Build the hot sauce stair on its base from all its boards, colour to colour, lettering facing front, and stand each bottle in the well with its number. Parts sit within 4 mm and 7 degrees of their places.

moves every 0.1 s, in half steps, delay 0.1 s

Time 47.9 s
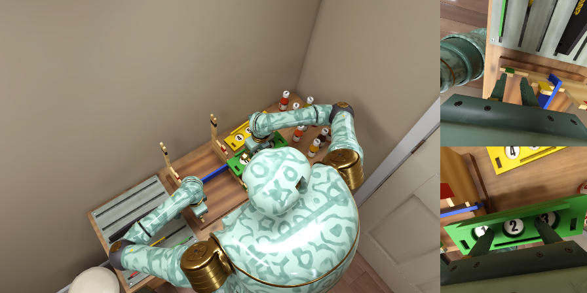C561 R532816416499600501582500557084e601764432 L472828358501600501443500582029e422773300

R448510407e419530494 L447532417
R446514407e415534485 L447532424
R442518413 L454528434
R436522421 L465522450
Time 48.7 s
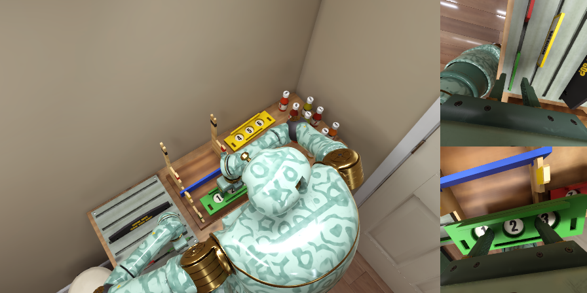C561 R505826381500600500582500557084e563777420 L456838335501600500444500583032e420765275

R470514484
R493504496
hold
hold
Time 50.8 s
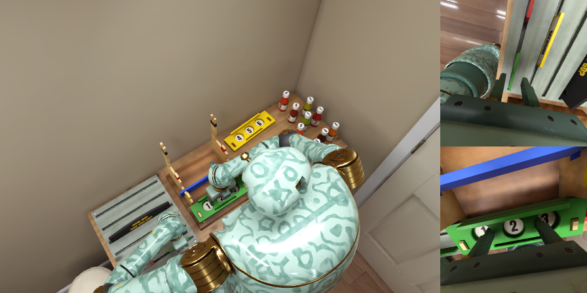C561 R498837381499600500582501557084e562782415 L456838335501600500443500582032e420765275

hold
L501520498
L501540498
L502544499
L500536500
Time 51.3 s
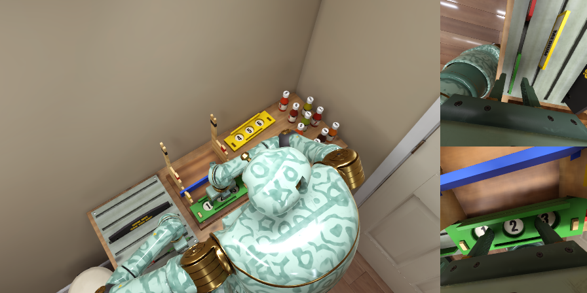C561 R498837381499600500582501557084e562782415 L457843335501600500444500583032e421768276

L500520500
hold
hold
R502504499500500500520 L500500500498498501468
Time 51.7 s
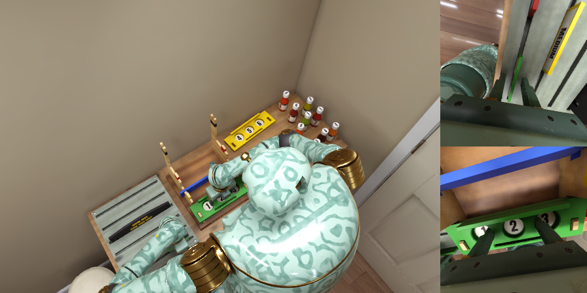C561 R498837381499600500582501557084e562782415 L457847335501600500444500583032e422769276

hold
L500498500500500500500
R502504501
R502498501 L502494499
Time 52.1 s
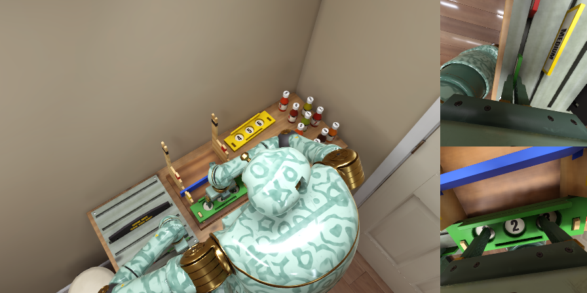C561 R497837380499600500582501557103e562782415 L456847335500600499443501582005e422769276

R502470501 L502474501
R503438503e493472521 L507452504
R512422521500498500500e504460534 L532444518
R524424541 L559446537
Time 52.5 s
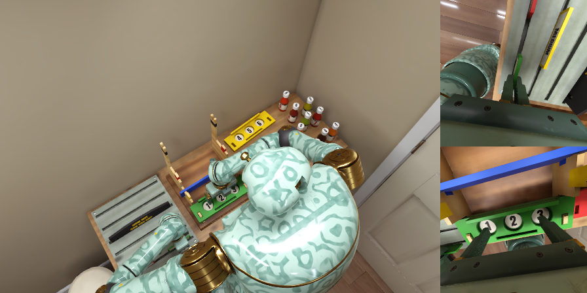C561 R499826382499600500582501558104e562777419 L460839336501600500443501582005e421767278

R539444564500498500500 L575456549
R550466579500496500500 L582464553
R554484586e580484531 L583470557
R555494588499498498500e581492521 L582474560
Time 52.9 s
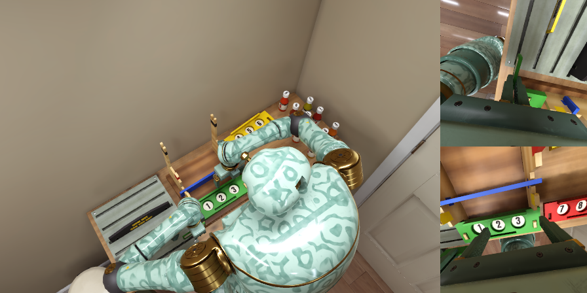C561 R508818399498600500580501559104e575770428 L477830348500600499443501582005e424776299

R553500589499498498500 L579480565
R551502589500498500500 L576484568e549518607
R547506591500498500500 L570488571e553512597
R543512592500498500500 L562492572502502499500e554506586
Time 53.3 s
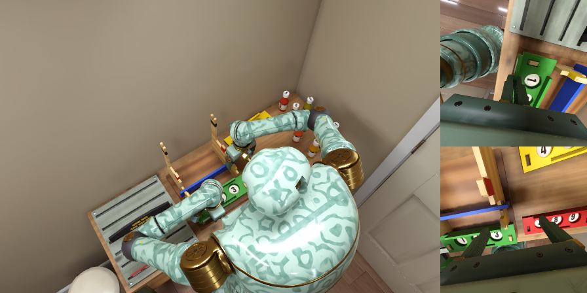C561 R519818419499600500579501561104e591768431 L493827363500600499443501582005e435780323

R535518592502498499500 L551498562e550506567
R531522593502498499500 L539504549502500499500e542506546
R525528593500498500500 L522504527e525504522
R520534592500496500500 L506500507
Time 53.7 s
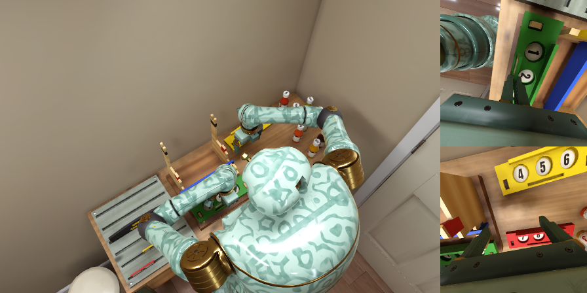C561 R526823439499600499578501562104e599768430 L502827374500600499443501582005e443781334

R516538591
R511542590502498499500
R509544589 L500500500
R507544583502498501500
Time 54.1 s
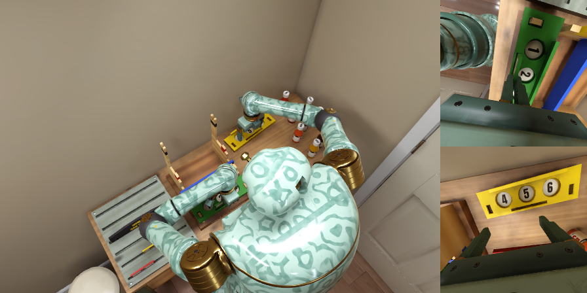C561 R529833460499600499577501564104e595770429 L502827374500600500443500582005e443781333

R505540567
R502534549502498499500
R499518527
R498504509
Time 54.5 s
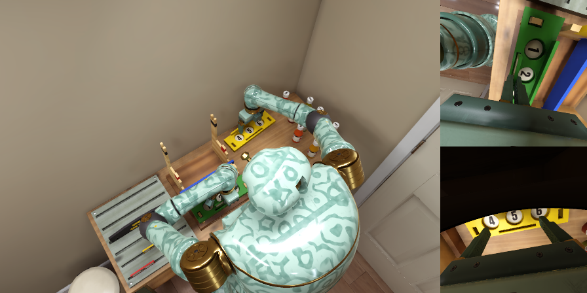C561 R531840471500600499576501565104e588771429 L502827374500600500443500582005e443781333

R498498499502500501500
hold
hold
R500500500
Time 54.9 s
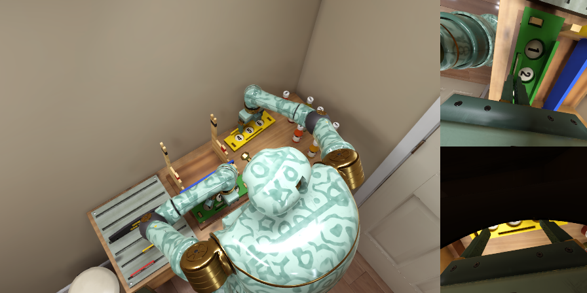C561 R530840471499600500576501565104e588771429 L502827374500600500443500582005e443781333

R500500500
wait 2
L502508499
L502516501499500502500
L502518501
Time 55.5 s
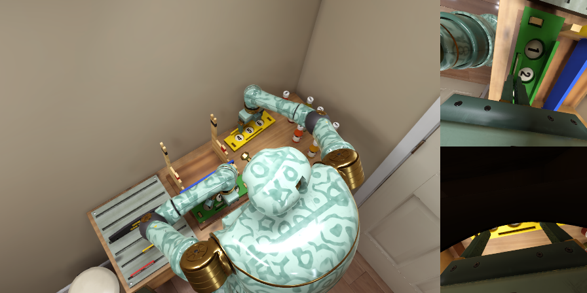C561 R530840471499600500576501565104e588771429 L502828374500600500443500582005e444781333

L502518499
L501520498
L499520498
L499514498
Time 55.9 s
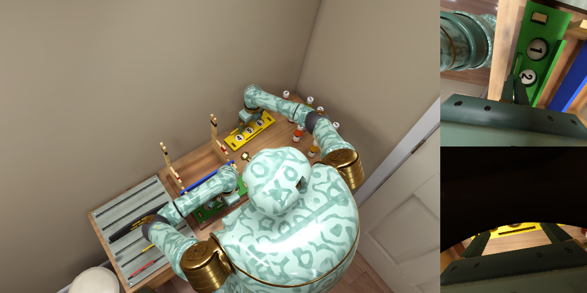C561 R530840471499600500576501565104e588771429 L503833374499600499443500582005e445784332

L500504500
hold
hold
R500524500
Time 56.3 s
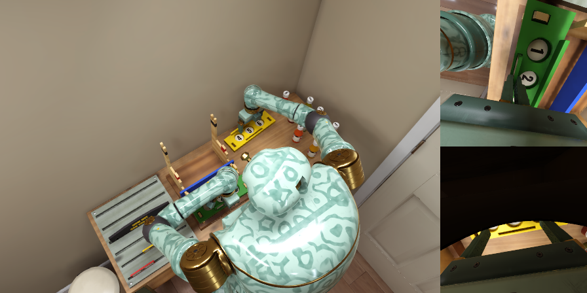C561 R530840471499600500576501565104e588771429 L503834374499600499443500582005e445784331

R500548500502500499500
R499552498
R500542500
R502524499
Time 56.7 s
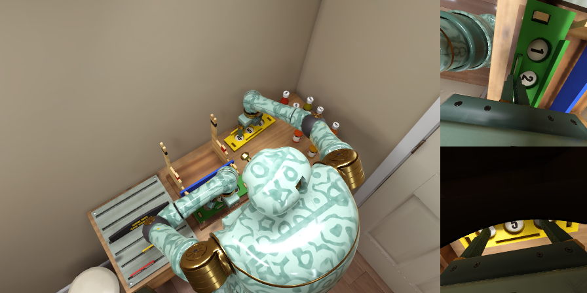C561 R530850471499600500576500565104e584775426 L503834374499600499443500583005e445784331

hold
hold
R500500500500500500460 L500504500500500500521
R500500500500500500460
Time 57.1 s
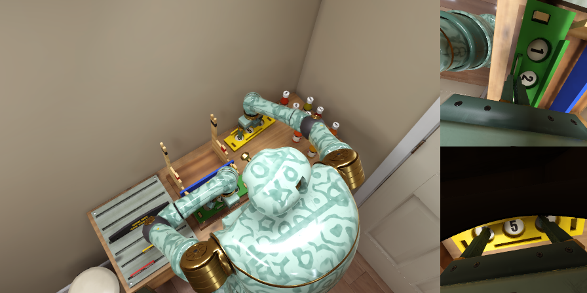C561 R530851471499600501576500565096e584775426 L503834374499600499444500583006e445784331

R500500500500500500460
R500500500500500500490
R500496500500500500490 L500492500
R500472500500500500490 L500466500
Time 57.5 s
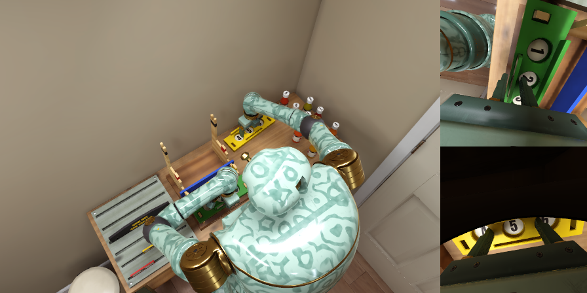C561 R530851471500600501576500565084e584775426 L503834374499600499444500583026e445784331

R500444500 L493444496
R500416500 L466452476e461474486
R499398498 L439476455
R497388497 L424498445
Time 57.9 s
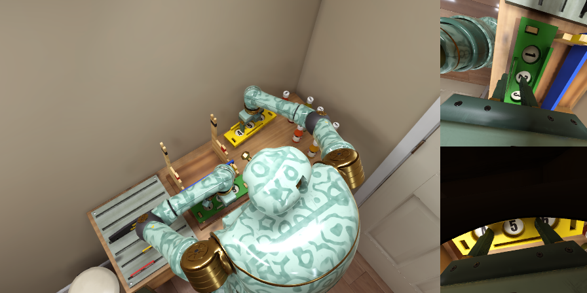C561 R530835471499600501576500565084e590770430 L495825370499600499444500583026e437778328

R497390490498500501500 L418512447500498500503
R496398472 L417518449e457498400
R496408449 L417520451500500500500
R492430423 L415520451
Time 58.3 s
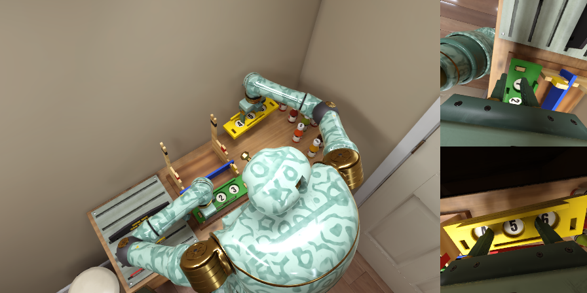C561 R530813465499600501576500565084e596761433 L477828358500600500443500582029e427777307

R489452403 L413518452
R484472394 L413516452
R476484395 L414516454500500500503
R466492395498502499500 L414518454
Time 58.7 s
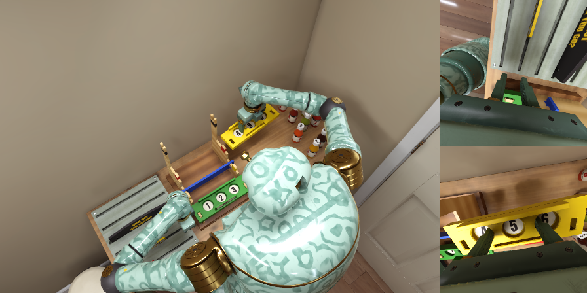C561 R526806444499600501576500564084e598758434 L458832348500600500443500582030e421770286

R454492399498504501500 L414518454
R443494402500504500500 L416518455
R436496408500504500500 L419516459
R430498414498504501500e417508495 L434514465
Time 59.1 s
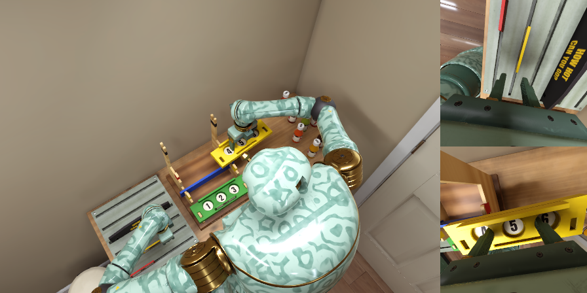C561 R515805423500600501579500562084e586758435 L439836338500600500443500582032e419761272

R427500419498504501500e411510488 L449510473
R425502422500504500500e407506481 L470506484
R424504424
R429518427501504502500
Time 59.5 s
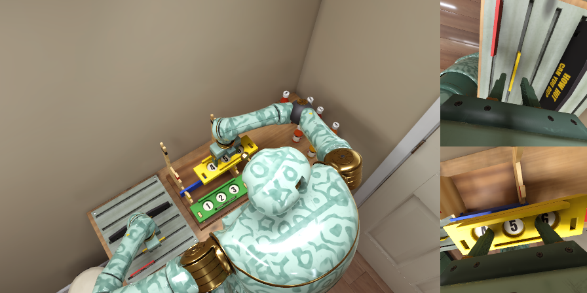C561 R498806405500600501580499560084e565759431 L432837335500600500443500582032e419757268

R438536435
R456548456499502502500
R476552476498502501500e483544470
R493534490
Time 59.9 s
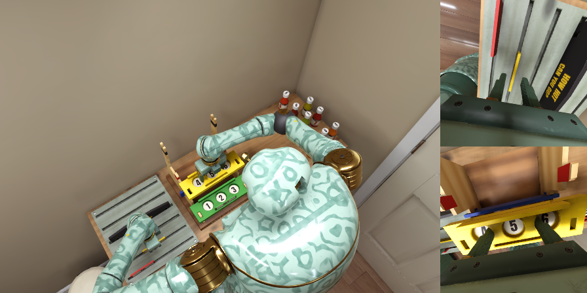C561 R488816395500600500582500558084e554766423 L432838335500600500443500582032e419757268

hold
R501498502501500502500
hold
hold
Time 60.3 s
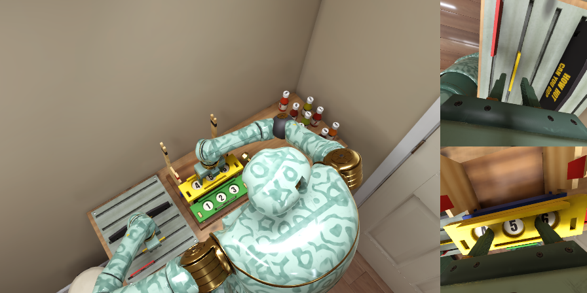C561 R488817395499600500582500557084e555767423 L432837335500600500443500582032e419757268

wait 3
R502498499
hold
hold
R497500505
R493504512
R495506510
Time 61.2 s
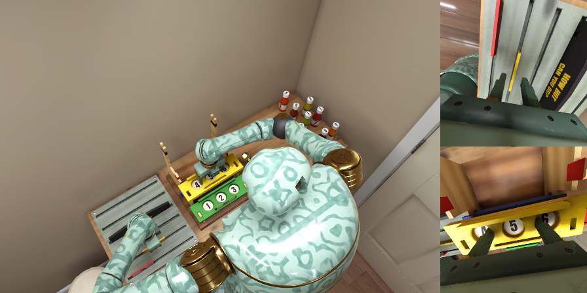C561 R487818396499600500582500558084e555767422 L432837335500600500443500582032e419757268

R497508505
R501512502
R500518500
R500520500
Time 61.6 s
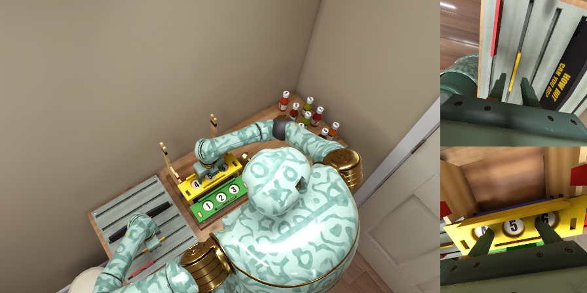C561 R486821397499600500582500557084e555769421 L432837335500600500443500582032e419757268

R502522499
R502522499
R502520499
R502512499
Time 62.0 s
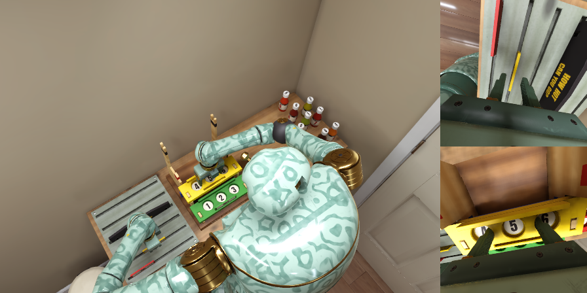C561 R486826397499600500582501557084e556772420 L432837335500600500443500582032e419757268

hold
hold
L500522500
L501542502
L500544500
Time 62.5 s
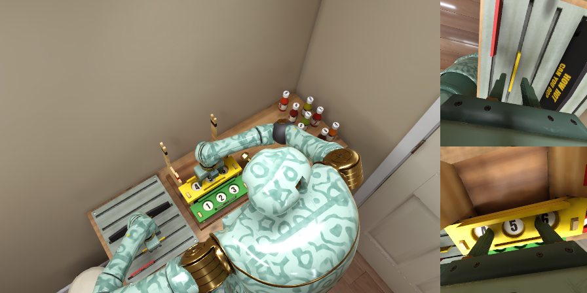C561 R486826397499600500582500557084e556772420 L432841335500600500443500582032e419760269

L502538499
L502522499
hold
hold
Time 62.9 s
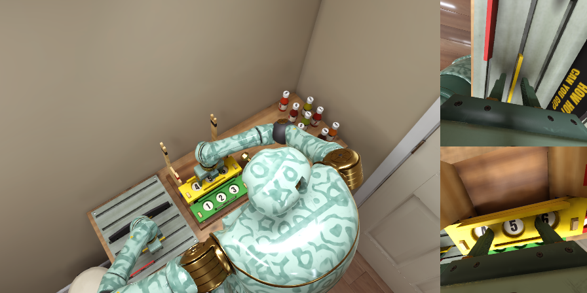C561 R486826397499600500582500557084e556772420 L432848335500600500443500582032e420763270

R502504499500500500520 L500498500502500499468
hold
hold
hold
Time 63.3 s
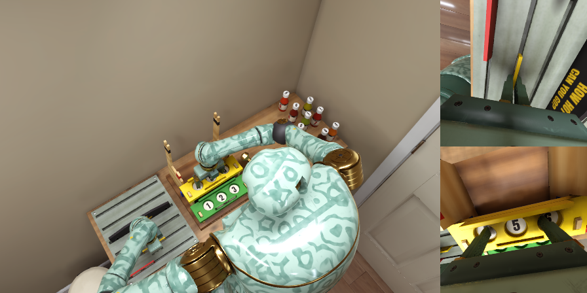C561 R486826397499600500582500557104e555772420 L432847335500600501443500582005e420762270

R502500499 L500496500
R502472499 L502474501
R508444500 L508450506
R542448500 L529440521
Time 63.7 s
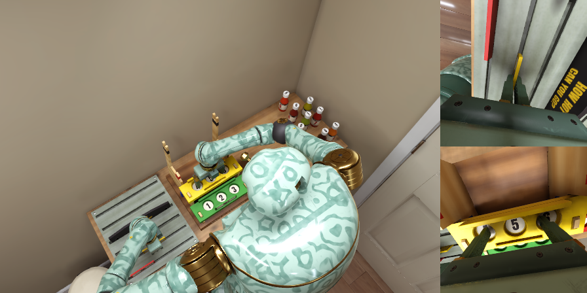C561 R487822397499600500582501557104e555769422 L433844335500600501443499582005e419760269

R576472503e559488533 L553442541
R595498506e581506527 L567448553498500501500
R602514506e590512522 L573454560
R600524507e594514515 L576460561
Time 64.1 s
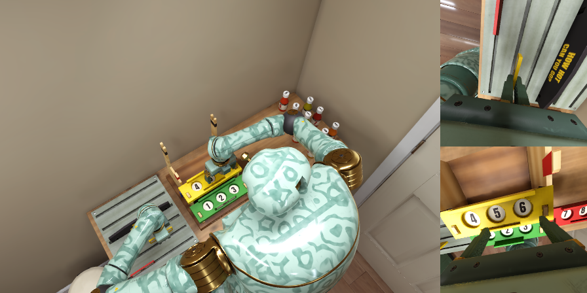C561 R503817398499600501582501557104e572768429 L444831345500600500443500582005e419764280

R599528511e598512507 L576462561
R597528520e602510502 L576464561
R595530525e605506495 L575466564
R590532532e605498489 L573466566
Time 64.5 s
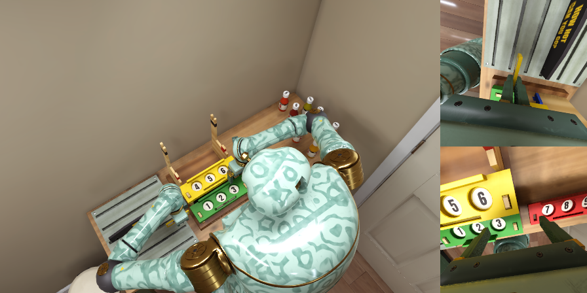C561 R524823401499600500582501557104e594771429 L461823358500600500443500582005e421770302

R588530537e604492485 L573468566
R587532542 L572472571
R584534547 L571476573
R578534548 L567482574e549496592
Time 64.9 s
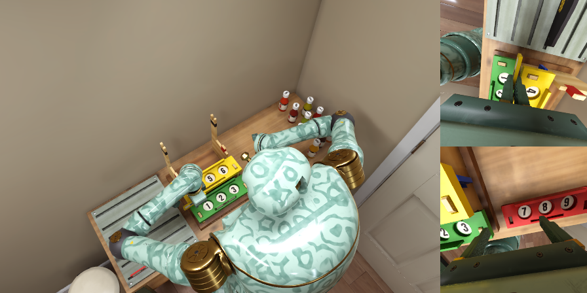C561 R543831410499600500582501557104e617767425 L477817374500600500443500582005e428769326

R573534546 L560488572502500499500e554500580
R560534537 L549498563e549504561
R545530527 L539506547e541508542
R525518514 L520506526
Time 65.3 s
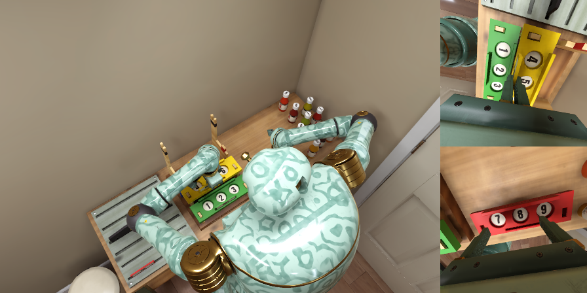C561 R558838419499600500582501557104e628763421 L489815389500600500443500582005e439769340

L506502507
hold
hold
R500500500
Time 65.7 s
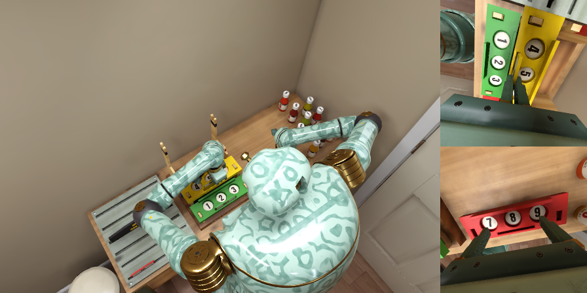C561 R560840420499600500582500557104e629762421 L491816391500600500443500582005e440770340

hold
hold
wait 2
L502508499
L502516501
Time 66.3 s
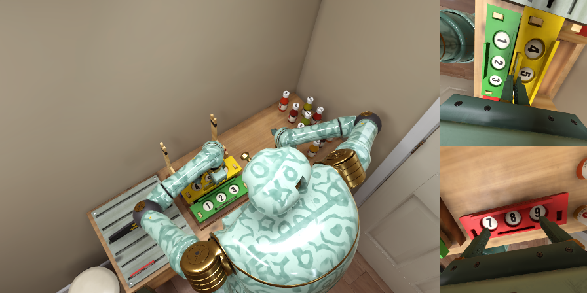C561 R560840420499600500582500557104e629762421 L491816391500600500443500582005e440770340

L502518499500502500500
L502518499
L500520500
L500522500
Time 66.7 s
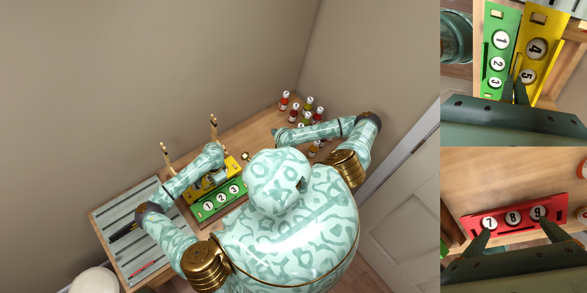C561 R560840420499600500582500557104e629762421 L491820391500600500444500583005e441773339

L499514498
hold
hold
R498524499498502501500
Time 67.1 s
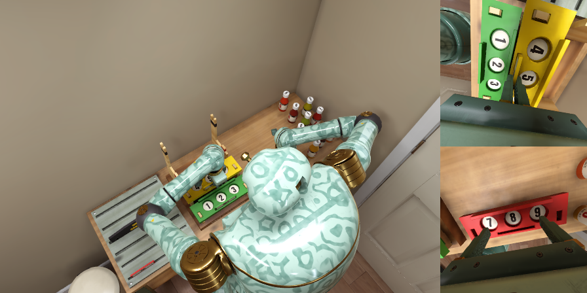C561 R560840420499600500582500557104e629762421 L491822391500600500444500583005e441774339

R498548499
R498552501
R498544501
R499524498
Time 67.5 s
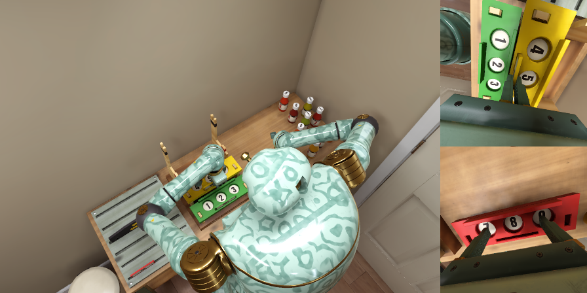C561 R559849420499600499582501557104e627768419 L491822391500600500444500583005e441774339

R499506498
hold
R500500500500500500460 L499504498498500501521
R500500500500500500460
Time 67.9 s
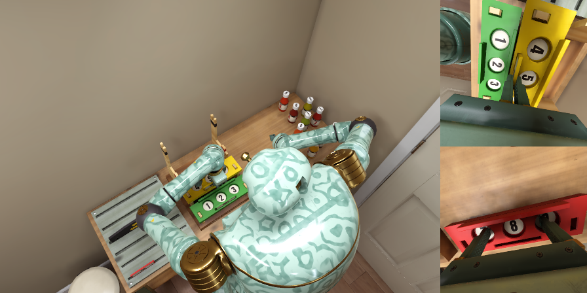C561 R559851420499600500582501557104e626768419 L491822391500600500444500583006e441774339

R500500500500500500460 L500502500500500500500
hold
hold
R500500500500500500460
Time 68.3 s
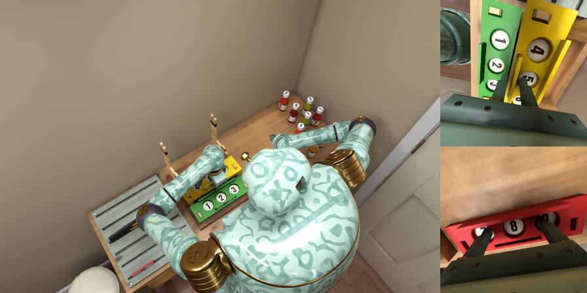C561 R559851420499600500582500557084e626768419 L491823391500600500444500583026e442774339

R500496500498500501490 L500494500
R500476500498500501490 L499466498
R500448500500500500490 L494440493
R500422500 L472446468e462466484
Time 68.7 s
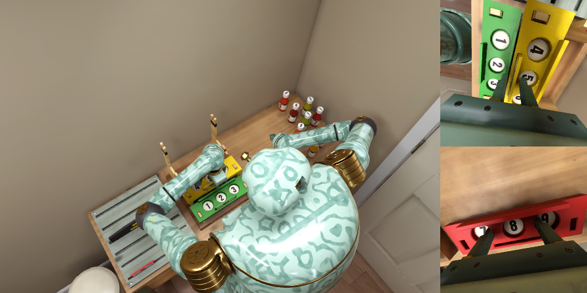C561 R559848420499600499582501557084e628765420 L491818391500600500444500583026e439769340

R498406499 L450468442e446482449
R487400498 L438494428e444498427
R474402497 L433514426500500500503
R455412496 L432526424
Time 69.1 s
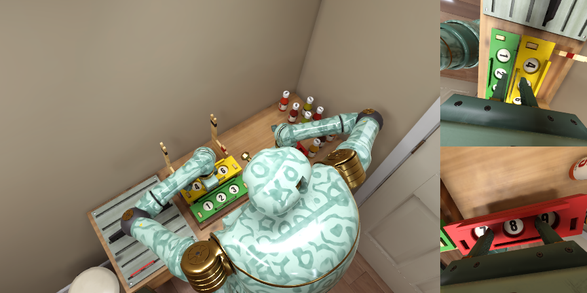C561 R558827420499600500582501557084e628757423 L480813378500600501444499583026e427768325

R434424494 L432528424
R415442493 L433528426
R407458494 L433528426e479502392
R402470491 L433528426
